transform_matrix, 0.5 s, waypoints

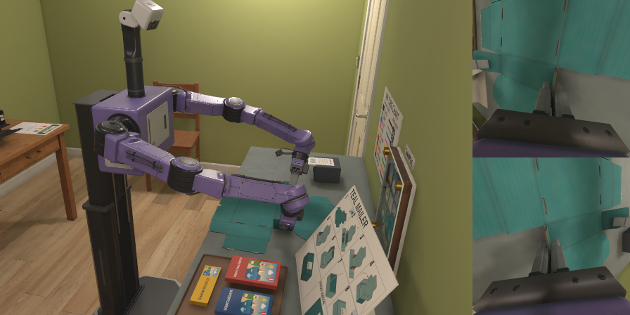R 632 -139 39, -15 54 -83, 1 84 55, 9. L 634 121 38, -16 -54 -83, 1 84 -55, 10. Base. Camera 694 -1317 795, -18 90 -40, 98 21 2
right matrix: -0.989 0.010 -0.150 0.632 -0.074 0.838 0.541 -0.139 0.131 0.546 -0.828 0.039; gripper: 0.009
left matrix: -0.988 0.006 -0.157 0.634 0.091 0.837 -0.540 0.121 0.129 -0.548 -0.827 0.038; gripper: 0.010
base: 0.000 0.000 0.000

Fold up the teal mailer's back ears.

right matrix: -0.992 -0.112 -0.059 0.624 -0.125 0.787 0.604 -0.143 -0.021 0.606 -0.795 0.038
left matrix: -0.991 0.120 -0.067 0.627 0.135 0.784 -0.606 0.126 -0.020 -0.609 -0.793 0.037
